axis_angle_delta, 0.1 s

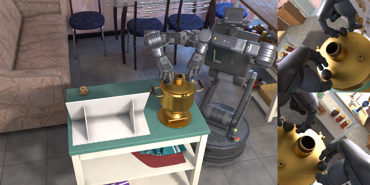R 615 -162 994, -1 0 -100, 44 90 -1, 30, tips 14 24 124, 24 69 125, 6 69 125, -10 41 58, -22 42 53. L 521 -64 995, 0 -1 -100, -100 -6 0, 31, tips 15 -24 125, 24 -70 126, 6 -70 126, -10 -41 62, -22 -40 55. Base. Camera 1799 414 1975, -66 -41 -63, -53 85 0

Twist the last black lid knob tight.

right position: 0.1 0.1 0.0; rotation: 0.01 -0.02 1.00 27.4; gripper: 2.1; thumb: 0.1 0.5 0.0; index: 0.0 -0.4 0.0; middle: 0.0 -0.5 0.0; ring: 0.0 -0.1 0.8; little: 0.1 -0.3 0.7
left position: 0.0 0.0 0.1; rotation: 0.02 0.00 1.00 27.4; gripper: 2.0; thumb: 0.0 -0.6 0.0; index: -0.1 0.6 0.0; middle: 0.0 0.6 0.0; ring: 0.0 0.1 0.4; little: 0.0 0.1 0.4
base: 0.0 0.0 0.0
